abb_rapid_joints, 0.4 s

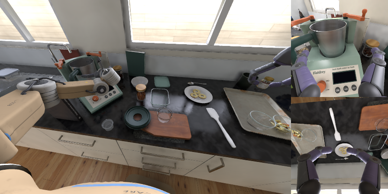R joints 138 22 -129 66 -84 40 35, 483 -322 344, 17 0 -98, 0 100 0, 34, tips 0 -26 130, 0 25 130. L joints 75 40 -94 85 41 -101 157, 585 476 242, 54 80 -26, 83 -56 -1, 126, tips 0 90 137, 0 -89 137. Torso joints 585. Base. Head 14 43. Camera 98 21 559, 70 18 -69, 25 -97 0
T_ROB_R: MoveAbsJ [137.8,22.1,-128.8,66.5,-84.4,40.1,34.5], vmax, fine, tool0;
T_ROB_R: g_MoveTo 34.4;
T_ROB_R: Set_thumb [0.0,-26.0,130.2];
T_ROB_R: Set_index [0.0,25.0,130.4];
T_ROB_L: MoveAbsJ [74.9,40.0,-94.2,84.7,40.8,-100.7,156.6], vmax, fine, tool0;
T_ROB_L: g_MoveTo 126.1;
T_ROB_L: Set_thumb [0.0,90.0,136.5];
T_ROB_L: Set_index [0.0,-88.7,137.4];
Set_torso [584.6];
Set_base [0.0,0.0,0.0];
Set_head [14.3,43.1];

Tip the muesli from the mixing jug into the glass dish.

T_ROB_R: g_MoveTo 34.6;
T_ROB_R: Set_thumb [0.0,-26.3,129.9];
T_ROB_R: Set_index [0.0,25.2,130.9];
T_ROB_L: MoveAbsJ [70.0,38.0,-105.0,72.9,55.6,-91.4,155.7], vmax, fine, tool0;
T_ROB_L: Set_index [0.0,-89.1,137.6];
Set_base [0.0,-0.2,0.0];
Set_head [14.2,43.0];
